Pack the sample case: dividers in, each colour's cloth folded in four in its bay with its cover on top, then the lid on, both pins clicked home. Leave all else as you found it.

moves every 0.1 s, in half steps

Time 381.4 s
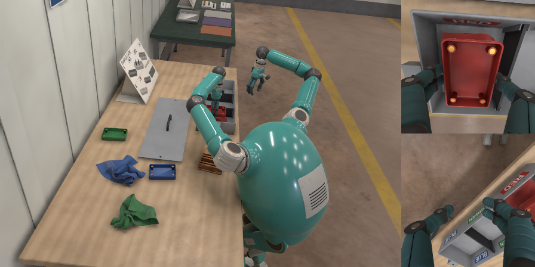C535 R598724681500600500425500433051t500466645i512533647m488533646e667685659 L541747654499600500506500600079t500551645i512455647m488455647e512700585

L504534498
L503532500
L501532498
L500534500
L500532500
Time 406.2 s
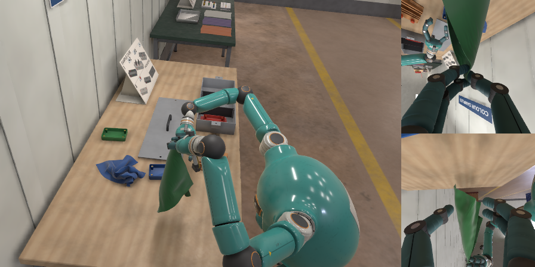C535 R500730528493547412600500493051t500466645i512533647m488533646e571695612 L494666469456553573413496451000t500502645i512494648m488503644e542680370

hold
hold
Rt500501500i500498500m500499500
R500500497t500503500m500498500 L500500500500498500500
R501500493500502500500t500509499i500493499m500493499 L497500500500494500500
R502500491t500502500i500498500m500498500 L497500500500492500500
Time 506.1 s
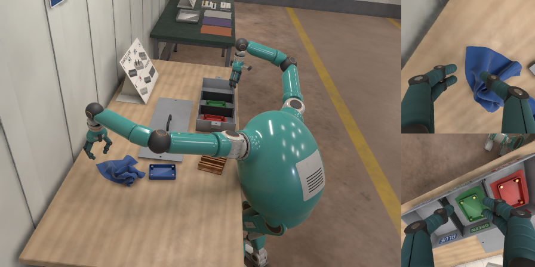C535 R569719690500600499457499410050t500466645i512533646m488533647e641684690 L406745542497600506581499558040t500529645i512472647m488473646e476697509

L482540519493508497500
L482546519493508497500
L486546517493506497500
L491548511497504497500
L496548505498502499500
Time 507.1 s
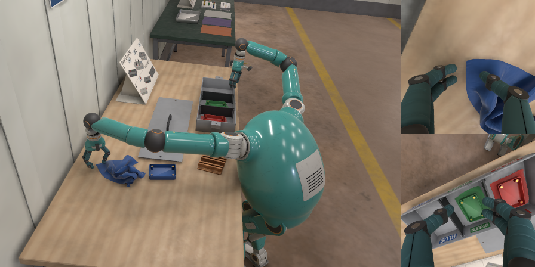C535 R569719690500600499457499410050t500466645i512533646m488533647e641684690 L402762546500600500585500553040t500529645i512472647m488473646e472704519

hold
L500502500
L500506500
L500512500
L500514500
L500512500
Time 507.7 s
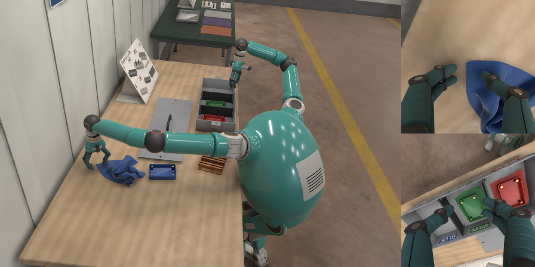C535 R569719690500600499457499410050t500466645i512533646m488533647e641684690 L402765546500600500585500553040t500529645i512472647m488473646e472705519

L500508500
hold
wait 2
L500502500
L500504500
L500504500
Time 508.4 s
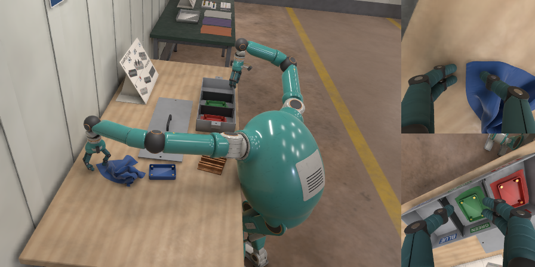C535 R569719690500600499457499410050t500466645i512533646m488533647e640684690 L402766546500600500585500553040t500529645i512472647m488473646e472706519

hold
Lt500500501
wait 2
Lt500495500i500505500m500504500
hold
Lt500495500i500505500m500504500
Lt500495500i500505500m500504500
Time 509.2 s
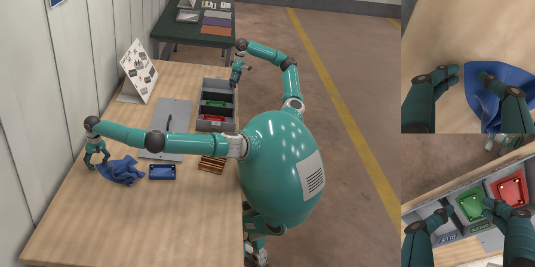C535 R570719690500600499457499410050t500466645i512533646m488533647e641684690 L402766546500600500585499553031t500525645i512477647m488477646e472706519

Lt500495500i500505500m500504500
Lt500495500i500505500m500504500
Lt500495500i500505500m500504500
Lt500495500i500505500m500504500
Lt500496500i500505500m500504500
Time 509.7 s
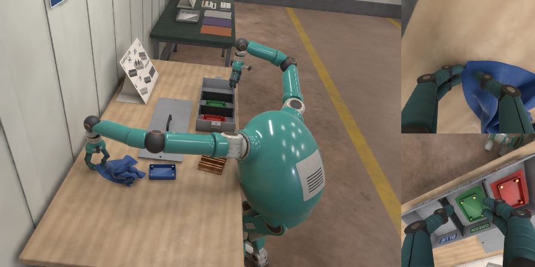C535 R570719690500600499457499410050t500466645i512533646m488533647e640684690 L402766546500600500585499553017t500518645i512484647m488482646e472706519

Lt500496500i500505500m500504500
Lt500496500i500505500m500504500
Lt500496500i500505500m500504500
Lt500496500i500505500m500504500
Lt500496501i500505500m500504501
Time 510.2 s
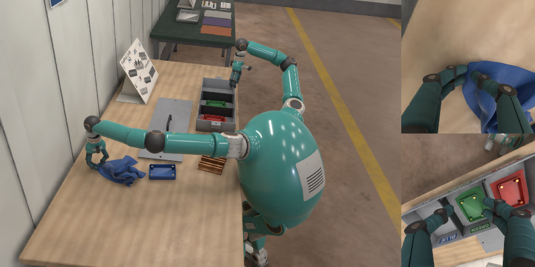C535 R570719690500600499457499410050t500466645i512533646m488533647e640684690 L402766546500600500585500553006t500512645i512491647m488488646e472706519

Lt500496501i500505500m500504501
Lt500496500i500506500m500505500
Lt500495500i500506500m500506500
Lt500494500i500506500m500506500
Lt500499499i500505499m500507499
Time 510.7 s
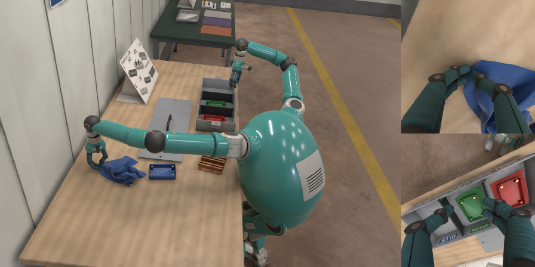C535 R570719690500600499457499410050t500466645i512533646m488533647e640684690 L402765546500600500585500553000t500510647i512495649m488491648e472706519

Lt500496498m500504498
Lt500485493i500513494m500512495
Lt500474487i500520489m500519490
L500506500t500468480i500526484m500525486
hold
Li500526485m500523487
Lt500470481
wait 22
L500502500
L500496500
L501488498
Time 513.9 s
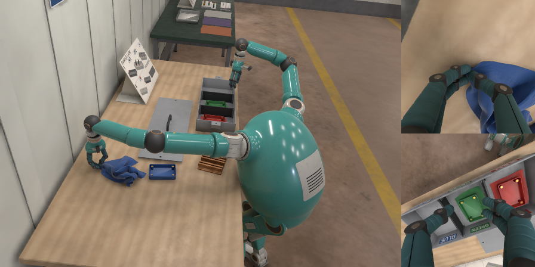C535 R569719690500600499457499410050t500466645i512533646m488533647e640684690 L402765546500600500585500553000t500508645i512497648m488495646e472705519

L504478498
L507474498
L508474496
L508474496
L511476496
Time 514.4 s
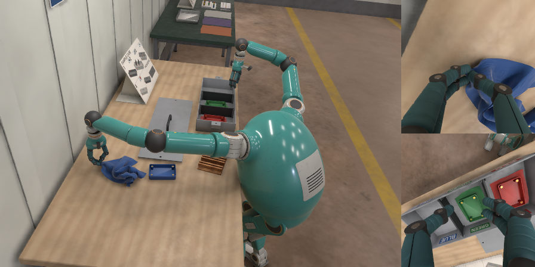C535 R569719690500600499457499410050t500466645i512533646m488533647e640684690 L404759545500600500585500553000t500507645i512497648m488495646e473703516

L511476493
L509476495
L508482496
L504490498
hold
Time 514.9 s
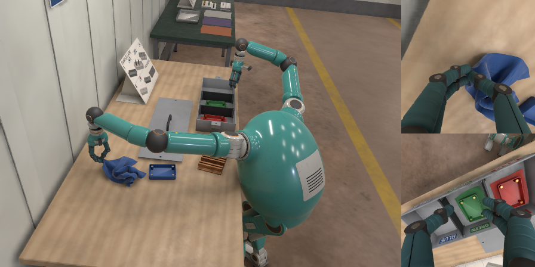C535 R569719690500600499457499410050t500466645i512533646m488533647e640684690 L406753544500600500585500553000t500507645i512497648m488495646e474700513

hold
hold
L502500501
Rt500496500i500505500m500504500
R497500500502500501500t500495500m500505500 L504492498503500503500
R496500502503500505500 L509482492506496505500
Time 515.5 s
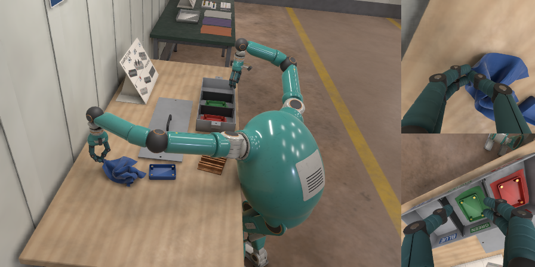C535 R569719690500600500457500410055t500463645i512536646m488535647e640684690 L406753544500600501585500553000t500507645i512497648m488495646e475700512

R494500501504500511500 L517464485509490508500
R492500501507502513500 L524450481512488510500
R487500503509502515500 L529444477516486513500
R486500501507500516500 L529444477517486511500
R487500503507500516500 L528444479517486511500
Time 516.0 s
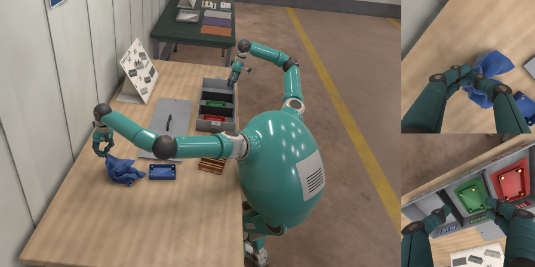C535 R566719690487599506456500410059t500461645i512537646m488538647e644685690 L412740539489599512578501562000t500507645i512497648m488495646e484695496

R487502503507500516500 L528444479516486513500
R489502501509502515500 L529446477514484511500
R489500501509502515500 L526450477513484513500e538500453
R487500503507500516500 L525456476513482513500
R487500503507500516500 L523462475510482513500
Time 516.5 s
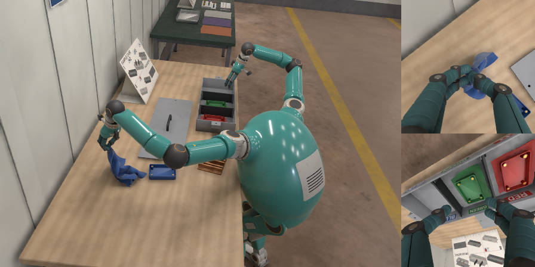C535 R562719691473595514455500410059t500461645i512537646m488538647e649686690 L419725533474594522567501574000t500506645i512497648m488495646e495693482

R487500503507502516500 L523466475509482515500
R486502501507500516500 L522466476509482515500
R487502503509500515500 L523468475508482512500
R487500503509502515500 L523468475508482512500
R489500501507502516500 L520468475509482515500
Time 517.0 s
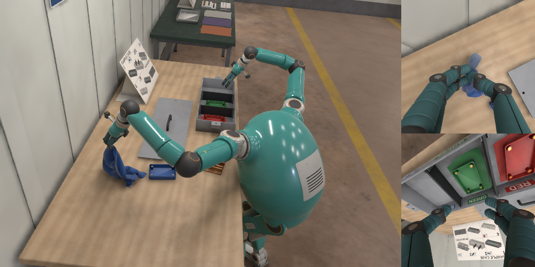C535 R558719692459589521454500411059t500461645i512537646m488538647e653688689 L425716526458588523553503585000t500506645i512497648m488495646e507693472

R489502501509500518500 L520468475509480515500
R487502503509500518500 L522468476507480513500
R486500501507500516500 L522468476507482513500
R487500503507500516500 L522468476509482515500e535510479
R487502503509500515500 L522468476509482515500e534514481
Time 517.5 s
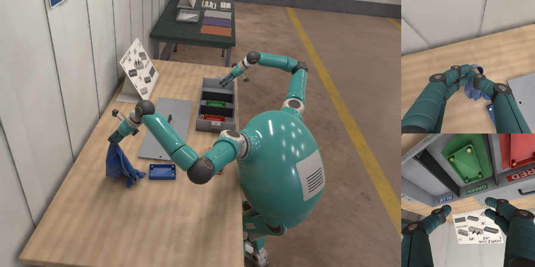C535 R554719692446579528454500411059t500461645i512537646m488538647e658689689 L430707519442579521536502593000t500506645i512497648m488495646e518694466

R487502503509502515500 L522468476507482513500e527518483
R487502503507502516500 L519472477507482513500e520524485
R492502501506500512500 L514478483507486511500e512524489
R494500501503500505500 L509486489503492505500e501518496
L504494495500496503500t500473483e498510499
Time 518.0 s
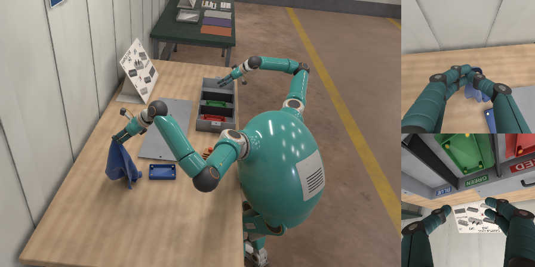C535 R552719693438571533454500411059t500461645i512537646m488538647e660691689 L435700514431571516523500597000t500505645i512497648m488495646e522700462

L501500498
hold
hold
hold
hold
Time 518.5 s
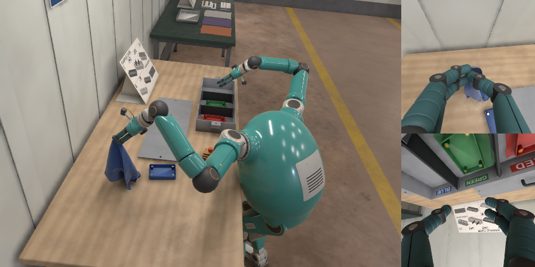C535 R551719693438571533453500411059t500461645i512537646m488538647e660691689 L435700514431571516522500597000t500505645i512497648m488495646e522700462

hold
hold
L499500502
L498500506 B500500501
L498500512 B499501503
L498500519500502500500 B498502505
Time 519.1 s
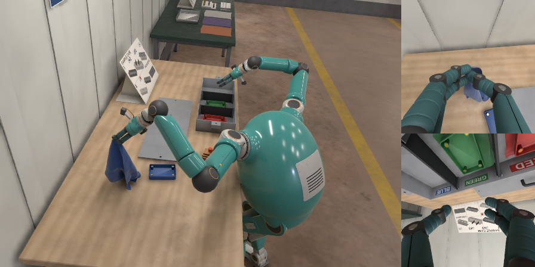C535 R551720693438571533454500411059t500461645i512537646m488538647e659691689 L435700514431571516522500598000t500505645i512497648m488495646e522699462

L497500526500504500500 B497503507
L495500535500504500500 B496504509
L493500541500504500500 B495505511
L493500546500506500500 B494505513
L492500551502506501500 B493506515
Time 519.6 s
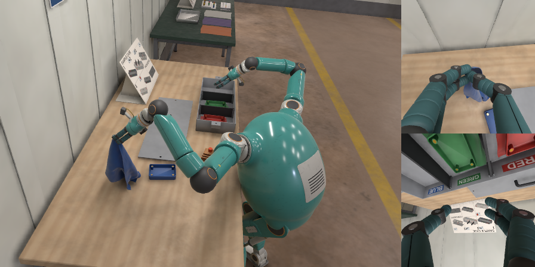C535 R546719687436571530457500410059t500461645i512537646m488538647e654691687 L435700515431571516523500597000t500505645i512497648m488495646e520697458

L492500561502506501500e461494520 B492507517
L490500566500508500500 B492507518
L490500569500508500500 B491508519
R500502500499500502500 L489500574500508500500 B491508521
L489500576500508500500 B490509522
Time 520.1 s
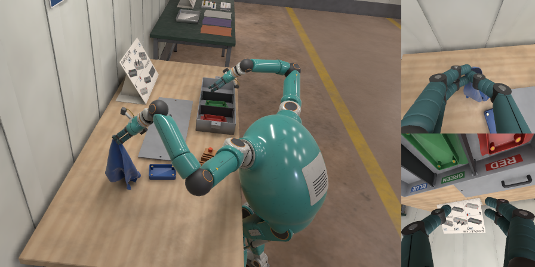C535 R537720676434571525464500407059t500461645i512537646m488538647e645691684 L435700514431571516522500597000t500505645i512497648m488495646e515694452

L490500579500508500500 B490509522
L488500581502510501500 B490509523
L487500582502510501500 B490509523
L487500585500510500500 B489510524
L489500584500510500500 B489510524
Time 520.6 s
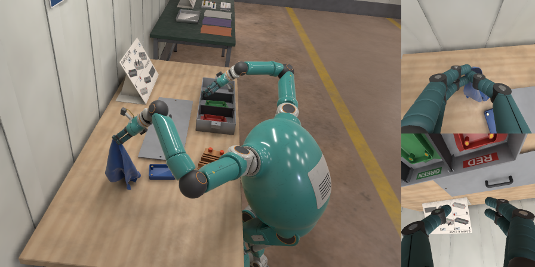C535 R527720661432571519472499404059t500461645i512537646m488538647e635691679 L435700514431571516522500598000t500505645i512497648m488495646e510691446

L488500581502510501500 B490509523
L488500581502508501500 B490509522
L488500581500508500500 B490509522
L488500575500508500500 B490509522
L489500571502508501500 B491508520
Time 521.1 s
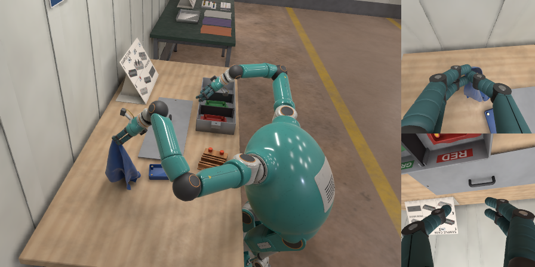C535 R518719646431571513481500402059t500461645i512537646m488538647e624691673 L435700513431571515522500598000t500505645i512497648m488495646e505691443

L491498568502508501500 B492508519
L491498565500508500500e469496542 B492507518
L492500558500506500500e473494540 B493506516
L492500551499506502500e477496535 B493506514
L492500545 B494505513
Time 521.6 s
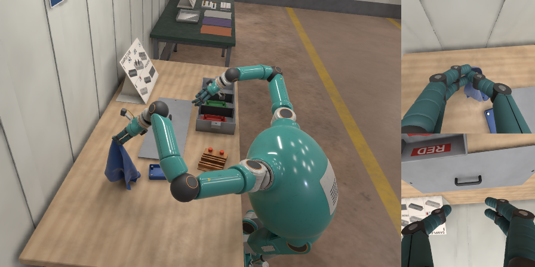C535 R513719634430571509487500401059t500461645i512537646m488538647e617691668 L436700513431571515522500598000t500505645i512497648m488495646e504691442

R500500500 L494500536500504500500 B495504511
L496500530 B496504509
L497500526502504501500 B497503507
L497500516 B498502504
L498500509 B499501502
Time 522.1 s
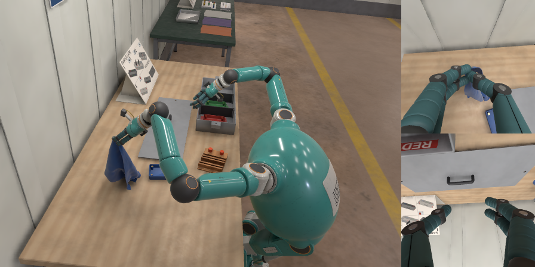C535 R511719628430571507490500400059t500461645i512537646m488538647e613691665 L436700513431570516522500598000t500505645i512497648m488495646e504691441

L496500515
L495500519500502500500 B500501502
L496500520 B500502504
L499500520500502500500 B499503506
L500500528500504500500 B498505508
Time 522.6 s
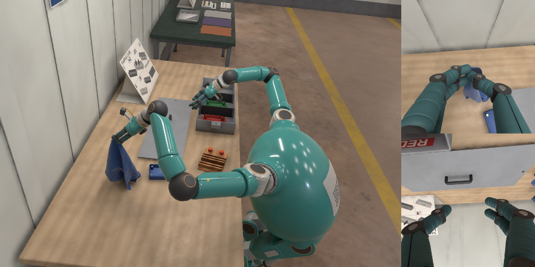C535 R509720626430571506491499400059t500461645i512537646m488538647e612691664 L435700515431571516522500598000t500505645i512497648m488495646e503690443

L499500536500504500500 B498506510
L500500541500504500500 B497506512
L499502548500506500500 B497507514
L501500555500506500500 B497508516
L499500558500506500500 B497509517
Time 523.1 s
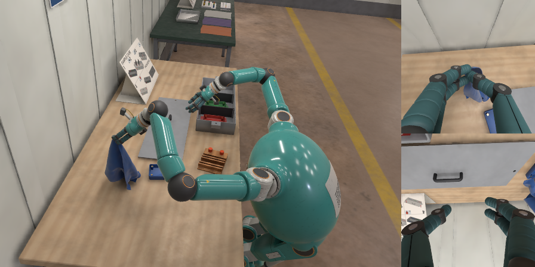C535 R505719617429571502496499400059t500461645i512537646m488538647e604691660 L435700514431571515522500598000t500505645i512497648m488495646e502690442

L498500566500508500500 B496510518
L500498570502508501500 B496510519
L502498574502508501500 B496511521
L501500578500508500500e483490559 B496511522
L500502580500510500500 B495512522
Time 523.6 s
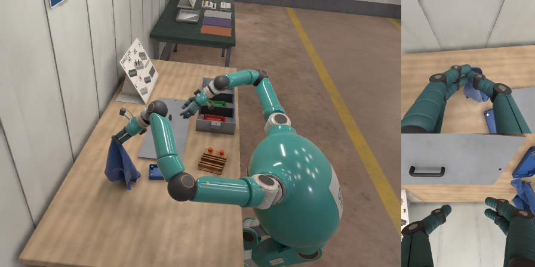C535 R497719602429571497504500400059t500461645i512537646m488538647e594691653 L435700514431571515522500598000t500505645i512497648m488495646e502689442

L500500582502510501500 B495512523
L500500582502510501500 B495512523
L500498582500510500500 B495512524
L500500585500510500500 B495513524
L502500584500508500500 B495512523
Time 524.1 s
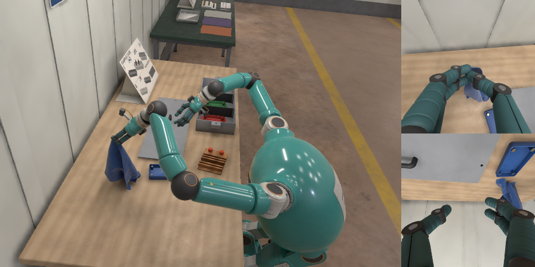C535 R491720584430571490513499401059t500461645i512537646m488538647e582691643 L435700514431571516522500597000t500505645i512497648m488495646e505688441

L500500580500508500500 B495512523
L500498580502508501500 B496512522
L501500578502510501500 B496512522
L499502574500510500500 B496511521
L499500571500508500500 B496510520
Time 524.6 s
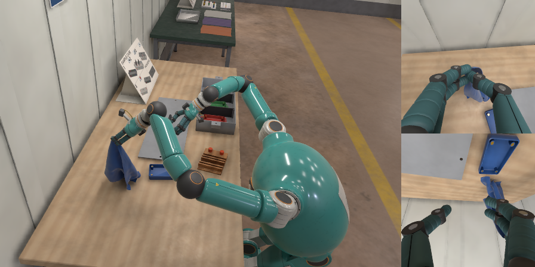C535 R486720565431571485521500402059t500461645i512537646m488538647e572691632 L435700513431571516522500598000t500505645i512497648m488495646e510687443

L500498570502506501500 B496510519
L501500562502506501500 B496509517
L500500554499506502500 B497508516
L500498551499506502500 B497508514
L499500546500506500500 B497507513
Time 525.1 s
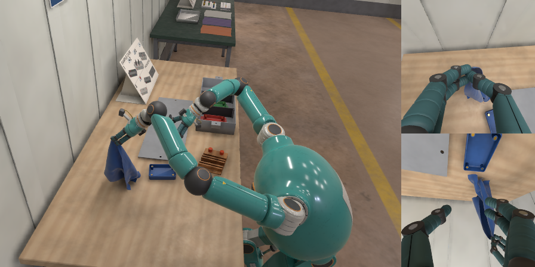C535 R483720552432571480528500404059t500461645i512537646m488538647e565691624 L435700513431571515521500598000t500505645i512497648m488495646e515686446

L501502537 B498506511
L500498531502502501500 B499504509
L498500524 B499503506
L499500517500502500500 B499502505
L501500511 B499502503
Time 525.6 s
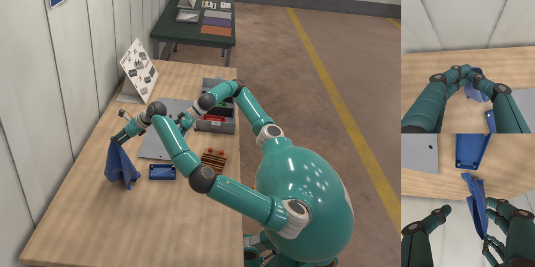C535 R482720545433571478531500405059t500461645i512537646m488538647e561691620 L435700513431571515521500598000t500505645i512497648m488495646e519686448

hold
hold
hold
hold
hold
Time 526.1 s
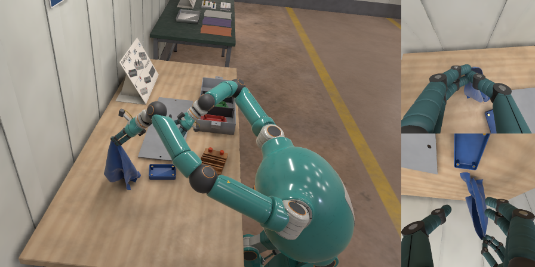C535 R482720545433571478531499405059t500461645i512537646m488538647e561691620 L435700513431571515521500598000t500505645i512497648m488495646e519686448

hold
hold
hold
hold
hold
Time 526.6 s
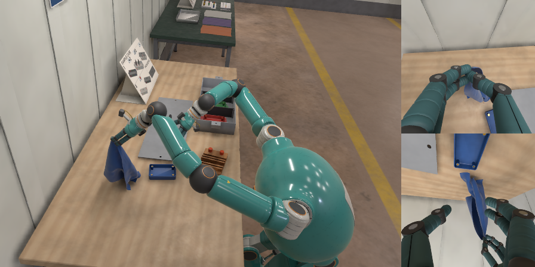C535 R482720545433571478531499405059t500461645i512537646m488538647e561691620 L435700512431571515521500598000t500505645i512497648m488495646e519686448

R500500497500498500500 L501492498
R501502493499496502500 L502482494500498503500
R501504486497494503500 L504468488501494506500
R501504480499490504500 L505458484501492506500
R499504479499488504500 L505450484501492506500
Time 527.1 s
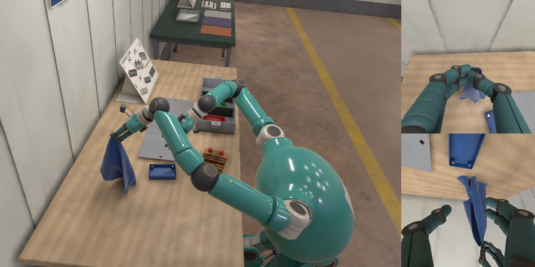C535 R482720541433569473537499407059t500461645i512537646m488538647e561691620 L436692510428568512517500599000t500505645i512497648m488495646e520683447

R499504479497488503500 L505450484499490507500
R502506478497490503500 L507450482501490508500
R502506478498490506500 L507452482502492507500
R499506479498488506500 L506454479501492506500
R499504479497488503500 L507456475499490507500
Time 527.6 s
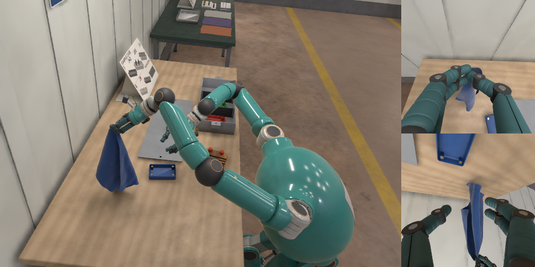C535 R482722535433565464546499411059t500461645i512537646m488538647e560693619 L438679504423563506508500600000t500505644i512497648m488495646e523677447

R499504479497490503500 L508460468499490507500
R501504480496490505500 L510466462501490506500
R499506479496488505500 L513474456501488506500
R499506479499488504500 L514478455499488507500
R499504479499490504500 L512480453499490504500
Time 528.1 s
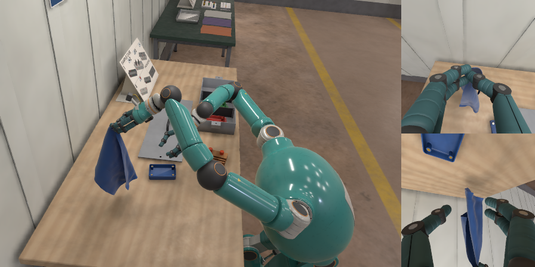C535 R482723529435562456555499417059t500461645i512537646m488538647e558694619 L441670493419558498498500600000t500505644i512497647m488495646e524673439

R502504478497490503500 L511482452499490504500
R502506478497488503500 L512482453501490506500
R499506479498488506500 L512482453499490504500
R499504479498488506500 L512482453499488504500
R501504480497490503500 L513482456499490504500
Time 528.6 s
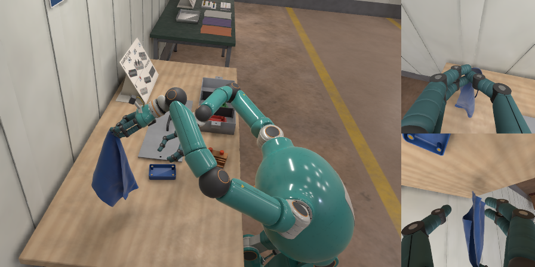C535 R483724523438558448564500423059t500461645i512537646m488538647e556696618 L444665479417554490488501599000t500505644i512497647m488495646e526671429

R500504484497492503500 L509486466500492503500
R499502492 L504492480
R500502497 L502496491499498502500
L501498498
R500500500
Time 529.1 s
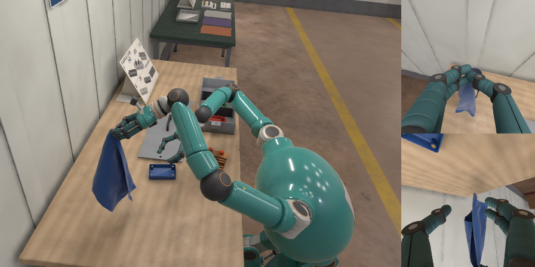C535 R483725521438557446566500425059t500461645i512537646m488538647e555697618 L445663475416553487485501599000t500505644i512497647m488495646e526670426

hold
hold
hold
hold
hold
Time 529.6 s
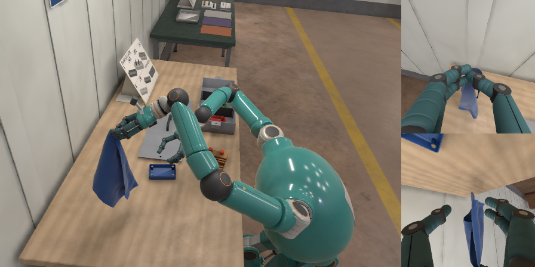C535 R482725521438557446566500425059t500461645i512537646m488538647e555697618 L445663475416553487485501599000t500505644i512497647m488495646e526670426

hold
hold
hold
hold
hold
